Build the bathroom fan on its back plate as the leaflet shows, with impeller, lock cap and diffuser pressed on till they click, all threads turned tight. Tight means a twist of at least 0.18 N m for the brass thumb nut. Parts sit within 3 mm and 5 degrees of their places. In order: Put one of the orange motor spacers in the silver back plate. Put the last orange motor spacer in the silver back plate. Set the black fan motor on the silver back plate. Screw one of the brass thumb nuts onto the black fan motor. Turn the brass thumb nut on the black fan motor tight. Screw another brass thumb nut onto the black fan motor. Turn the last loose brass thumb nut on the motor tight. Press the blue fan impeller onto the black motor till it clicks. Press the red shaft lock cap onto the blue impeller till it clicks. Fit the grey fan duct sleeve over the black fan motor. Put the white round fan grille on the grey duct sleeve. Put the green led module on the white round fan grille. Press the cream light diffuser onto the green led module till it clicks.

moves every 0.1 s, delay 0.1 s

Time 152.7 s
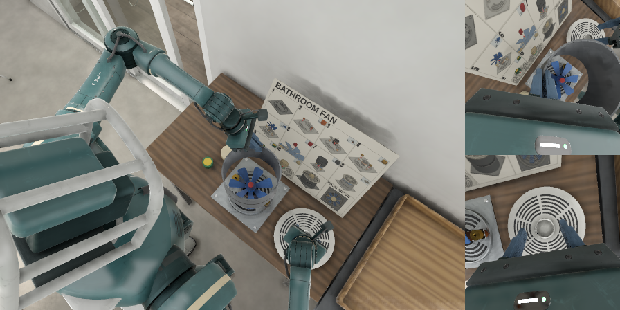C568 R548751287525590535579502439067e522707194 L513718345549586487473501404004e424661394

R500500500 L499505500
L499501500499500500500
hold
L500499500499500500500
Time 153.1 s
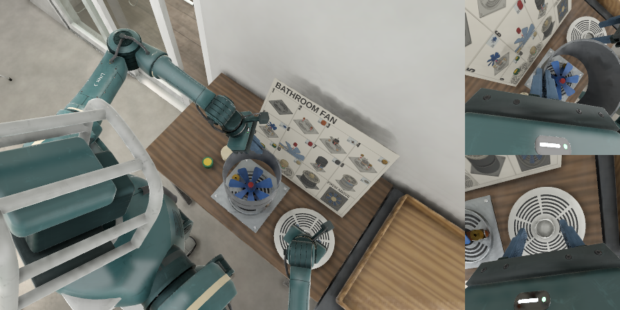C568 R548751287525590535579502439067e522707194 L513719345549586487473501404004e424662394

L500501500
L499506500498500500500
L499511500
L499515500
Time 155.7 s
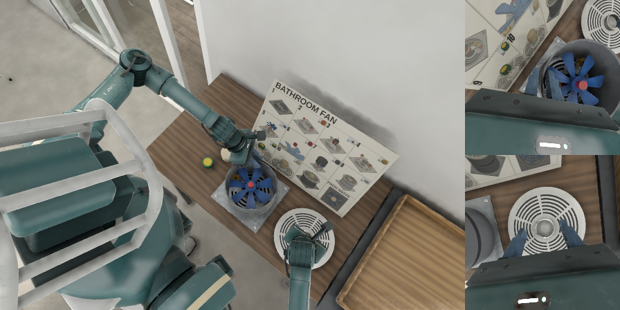C568 R548752287525590535579502439067e521707194 L513746344549586485472499404016e425676391

R501514500 L488473503500498501540
R500516501 L476470506501496502540
R500514500 L462479510501495502533
R500510500501500499460 L451493512501495503500e459492512
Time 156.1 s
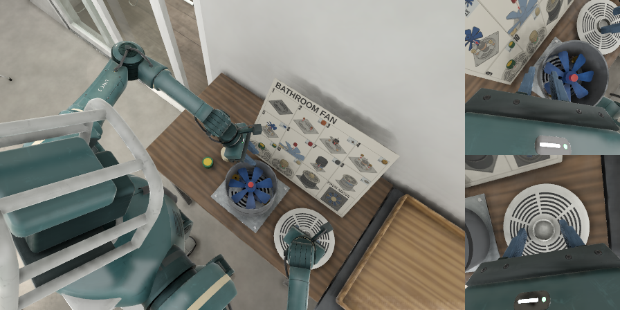C568 R548758287525590536579502439067e519709194 L505735346548587488477499403040e416670395

R500505500501500499460 L446500513501494503500e454493510
R500501500500500500460 L446504512500493503500e453496506
R500500500500500500460 L449514512500494504500
R500500500500500500490 L454526511501494504500
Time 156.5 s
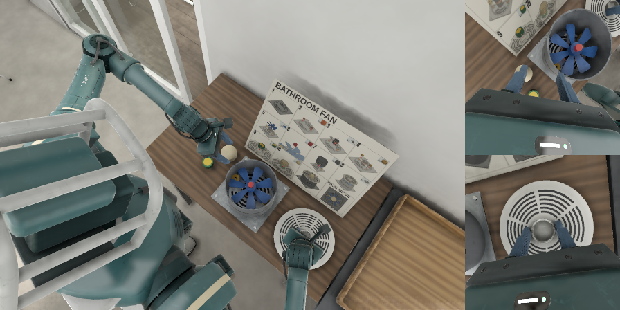C568 R548760287525590537579502439049e519710194 L482735350546589492486499401059e395669397

R500500500500500500490 L467536508501494503500
R500500500500500500490 L479541504501495502500
L489536502501497502500
L496525501500498501500
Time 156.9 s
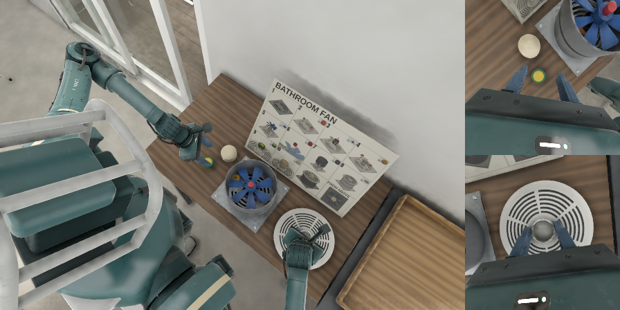C568 R548760287526589537579502439048e519709194 L469750352543590497494500400059e388676395

L499513500
Le503499500
hold
hold
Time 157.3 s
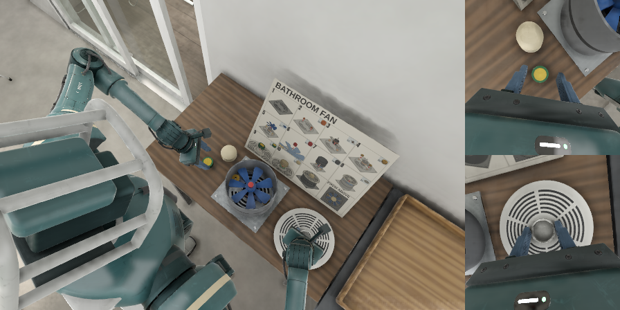C568 R548760287525589537579502439048e519709194 L469755352542591497495499400059e389677395

R500493500
R500484500500499500500
R499471501500494500500
R497460502500489500500
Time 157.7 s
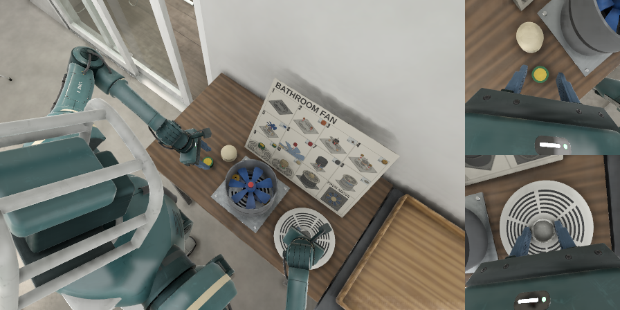C568 R548756287525590537580502441048e521706193 L469755352542591497495499400059e389677395

R493455504500485500500
R489455506500484500500
R482460509500483500500
R476467513500483500500
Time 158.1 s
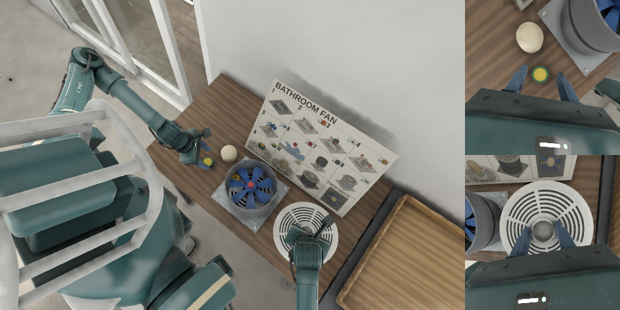C568 R544737289516589542592502460048e529698193 L469755352542591497495499400059e389677395

R471478517500483500500
R468488521501483500500
R467494524501483500500
R468497527500483500500
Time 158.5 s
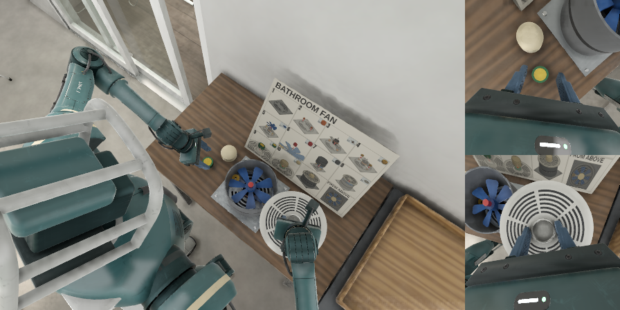C568 R531729296505589545599501485048e532702201 L469755352542591497495499400059e389677395

R467498528500483500500
R467499530500483501500
R470498533501484501500
R474498536501484500500
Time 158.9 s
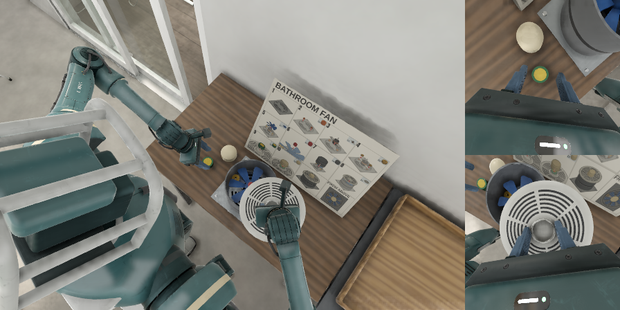C568 R516728307494589545599502511048e533710218 L469755352542591497495499400059e389677395

R477498538500484500500
R480499538500485500500
R486504530501488500500
R491508518501492500500
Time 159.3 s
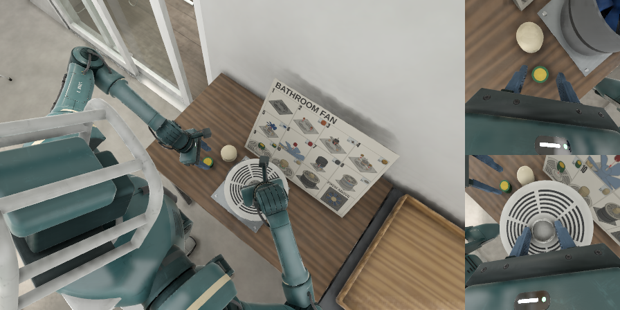C568 R506728323484589542594501533048e533713237 L469755352542591497495499400059e389677395

R496509507
R500508502
R500505500
hold
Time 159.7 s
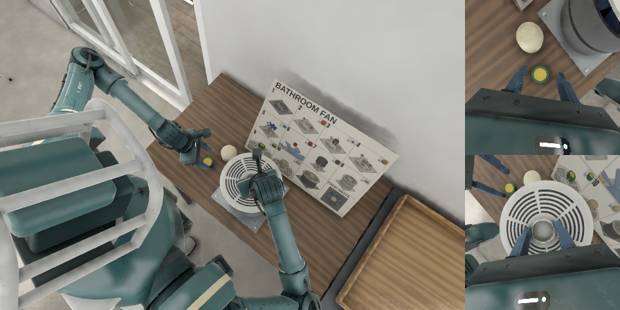C568 R504732326482589542593501538048e532714238 L469755352542591497495499400059e389677395

hold
hold
R501501499
R501503499500499501500
R501505500
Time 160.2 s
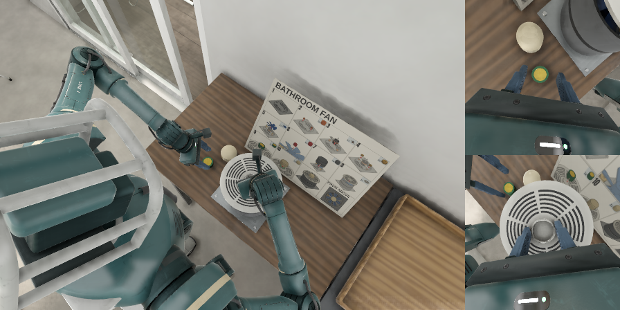C568 R504732326481589542593501538048e532714237 L469755352542591497495499400059e389677395

R500506500
R500506500
R500506500
R500507500
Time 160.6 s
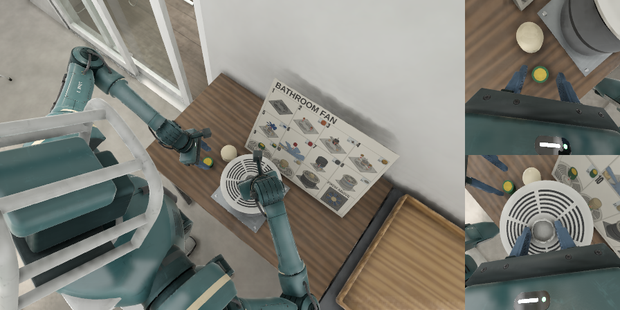C568 R504735326481589542592502538048e532715236 L469755352542591497495499400059e389677395

R500507500
hold
hold
hold
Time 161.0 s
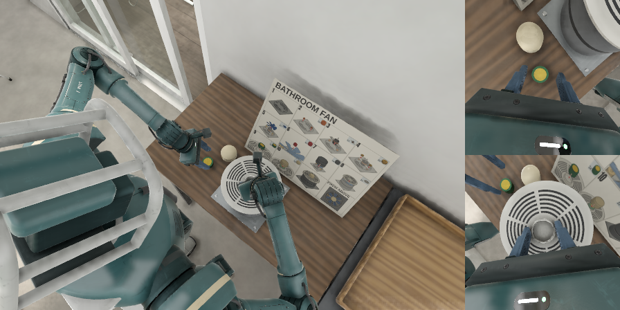C568 R504737326481589542592502538048e531715235 L469755352542591497495499400059e389677395

R500500500499500500512
hold
R500500500500500500500
hold
R500496499 L500503500
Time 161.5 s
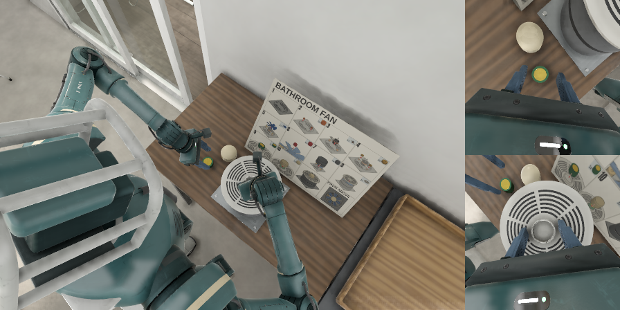C568 R504737326481589542592502538060e531715235 L469755352542591497495499400059e389677395

R500488500e501500504 L500508501501500501500
R505483495500504500500 L499513501
R514482487501510500500 L500516501
R522486479501515500540 L500515500
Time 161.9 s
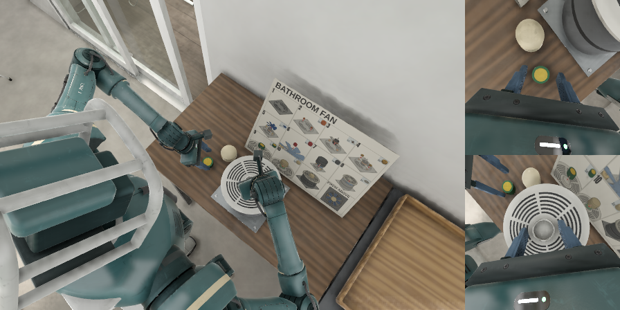C568 R506732325483589543594502534060e533714234 L468759352541591498495500400059e390680394

R525493475501517500540 L500512500
R526498475501518499540 L500507500500500500460
R526498476502518499540 L500503500500500500460
R525498476502517499500 L500501500500500500460
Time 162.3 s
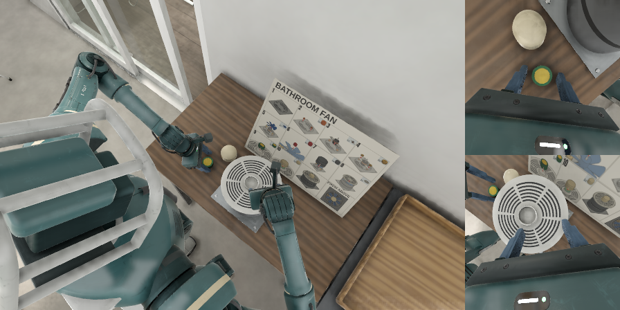C568 R517729315495588547600501509083e533711220 L468764352541591498495500400050e390682394

R524499476501517500500 L500500500500500500460
R524499477501517500500e493493473 L500500500500500500490
R525498477501518499500 L500500500500500500490
R526498477501518499500 L500500500500500500490
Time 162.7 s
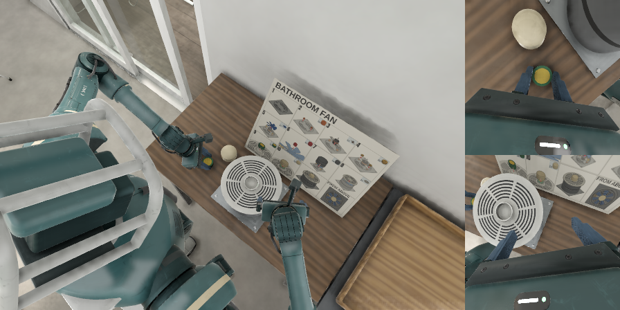C568 R529728305508587549599501483110e531707208 L468764352541591498495500400039e390682394

R527498477502517499500
R527499477502517500500
R527499475501518500500
R526498473501518499500
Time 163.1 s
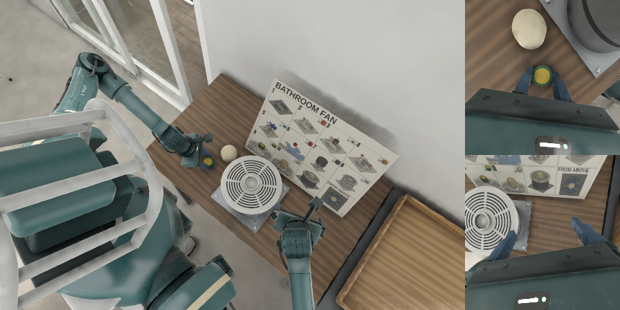C568 R541727296520586547591502458110e529701197 L468764352541591498495500400039e390682394

R525498471501517499500e491486477
R520503475501514500500
R512510484501510500500
R505511493500505499500
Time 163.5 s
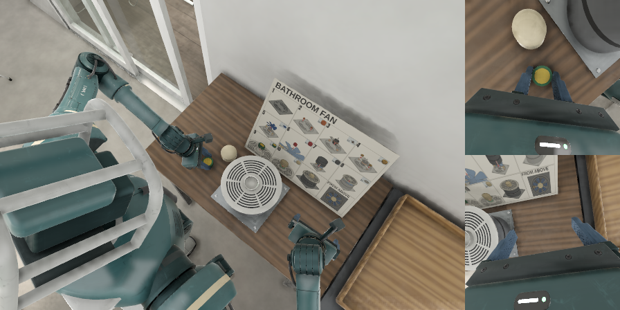C568 R551728285531585543579502438110e526697189 L468764352541591498495500400039e390682394

hold
R500502500500501500500
hold
hold
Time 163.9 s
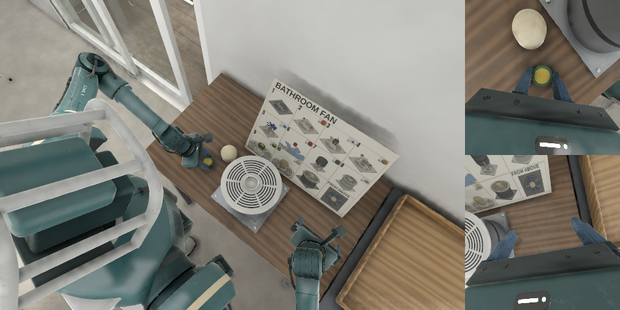C568 R552730285533585542576502436110e525698189 L468764352541591498495500400039e390682394

L500492500
L500483500
L501472499500501500500
L503463497500503500500e499480505
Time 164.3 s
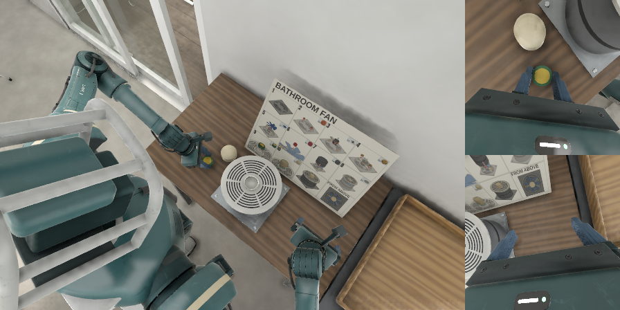C568 R551730284533585542576502435110e525698189 L468759352541591498494500400039e389679394

L508456493500504500500e508477505
L513455489500505500500e515479504
L520460484500505500500e526484503
L526466479500505501500
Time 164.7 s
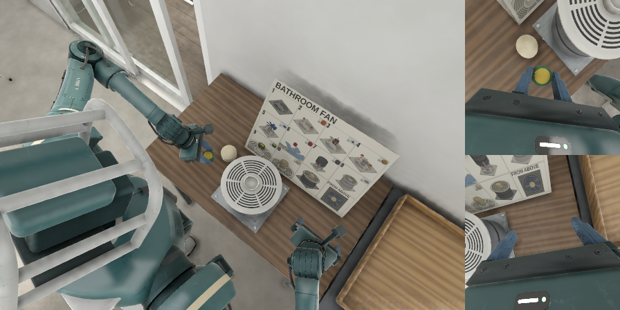C568 R551730284533585542576502436110e525698189 L473740349541591495488500401039e395670397

L532474474500506501500
L536482471500506500500
L538489469500505499500e553496489
L538493469500505499500
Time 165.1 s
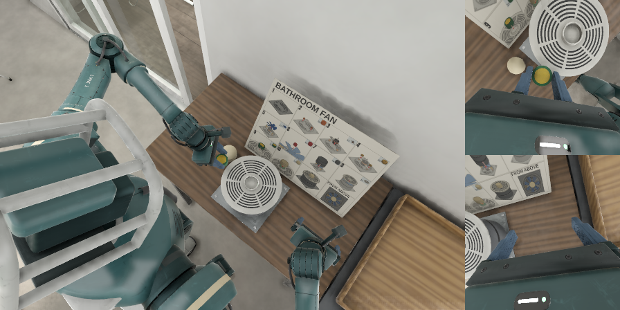C568 R551730284533585541576502436110e525698189 L488730338540591492480500402039e417667395

L537495469500505500500
L535496471499504500500
L526501479499503500500
L515507488500502499500
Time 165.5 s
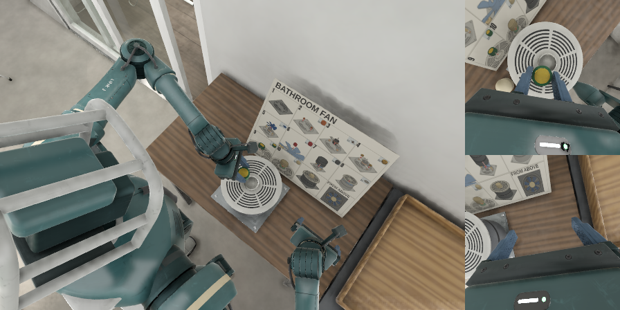C568 R552730284533585541576502435110e525698189 L504728327539591489474500404039e435668388

L506509495500501499500
L502508498
L500505500
hold
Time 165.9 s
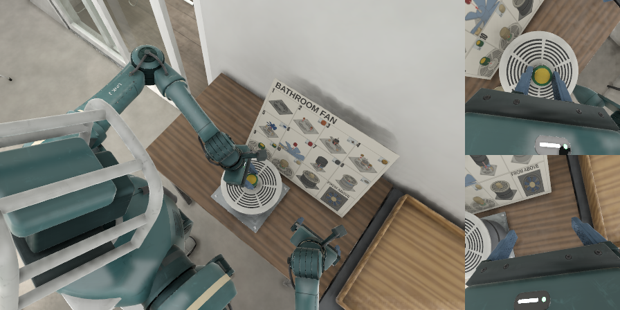C568 R551730285533585542576502436110e525698189 L507732324540591489472500404039e437670387

hold
L500500500
hold
L500502500
L500504500
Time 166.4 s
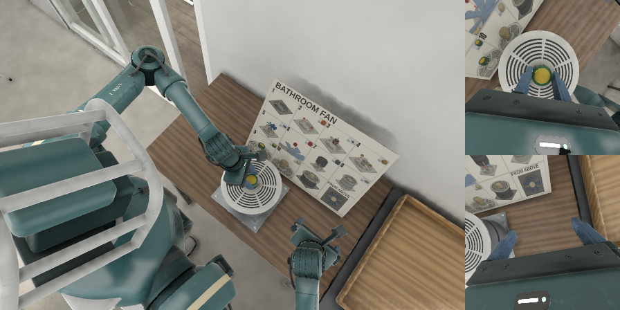C568 R551730284533585542576502436110e525698189 L507732325540591489472500404039e437671387

L501506500
L501507500
L500507500
L500507500
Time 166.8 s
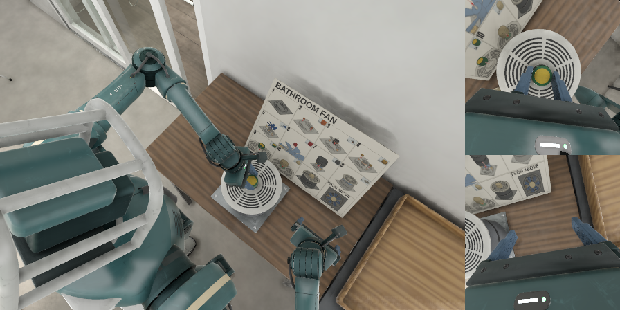C568 R551730284533585542576502436110e525698189 L507735324540591489472500404039e437672387

L500505500
hold
hold
L500500500500500500514
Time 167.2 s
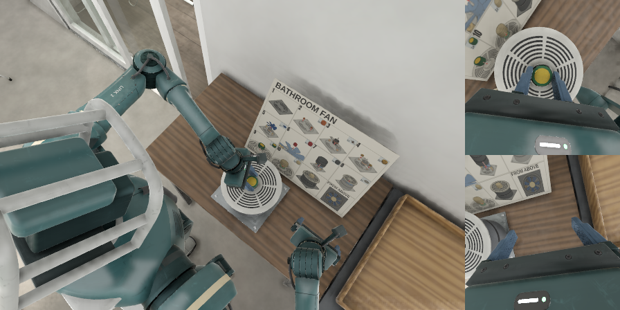C568 R551730284533585542576502436110e525698189 L507736324540591489472500404039e437673387

hold
hold
hold
L500499500
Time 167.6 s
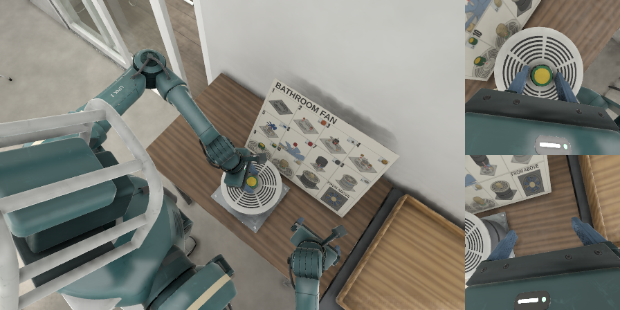C568 R551730284533585542576502436110e525698189 L507737324540591489472500404053e437673387

L500492500
L498485502500500500525
L489482510500497500500e489486509
L479482519500494499500e477485515
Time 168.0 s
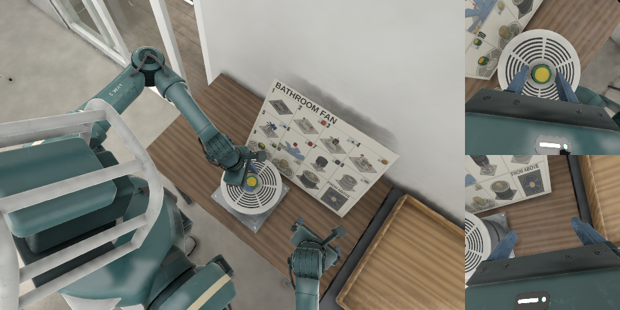C568 R552730284533585542576502436110e525698189 L505731326540591490474500403064e435670389

L471487528500493499500
L468493536500492499500
L472496542500491500500
L479498545500490500500
